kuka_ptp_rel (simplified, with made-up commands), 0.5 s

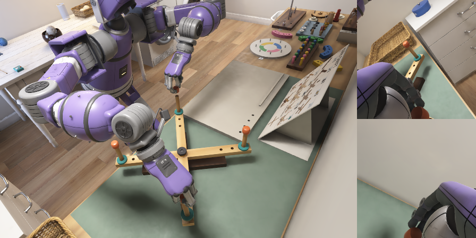R joints 132 52 -100 71 78 -59 34, 678 -358 216, 3 1 -100, 98 -17 3, 17, tips 15 31 124, 23 62 125, 6 64 125, -10 43 56. L joints 125 40 -84 121 102 -58 -9, 390 -17 215, 3 -2 -100, -1 100 -2, 18, tips 15 -31 124, 24 -64 125, 6 -64 125, -10 -43 56. Torso joints 387. Base. Camera 876 -542 736, -49 52 -70, 79 61 -10

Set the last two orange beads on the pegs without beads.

R: PTP_REL {A1 -1.28, A2 0.59, A3 -2.27, A4 1.06, A5 -0.47, A6 3.64, A7 1.78}
R: GRIP(2.4)
L: PTP_REL {A1 -2.34, A2 0.53, A3 -1.95, A4 1.08, A5 -3.67, A6 2.44, A7 -0.02}
L: GRIP(2.2)
